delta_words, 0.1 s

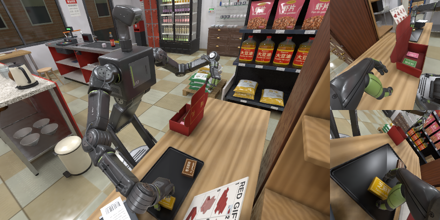R -55 658 331, 11 99 -4, 39 0 92, 61, tips 14 9 125, 24 85 125, 7 84 125, -10 40 66, -21 39 60. L 274 510 1024, -40 91 -13, -30 1 95, 44, tips 15 -17 124, 23 -76 126, 6 -76 125, -10 -40 66, -22 -39 60. Base. Camera 1477, -4 56 83, 100 7 0

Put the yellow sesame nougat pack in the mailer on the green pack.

R down 2 near 1 tipaway 0 close 1t500500500i500500500m500500500r500500500l500500500 L right 0 tipaway 0t500499500i500500500m500500500r500500500l500500499 B500500500
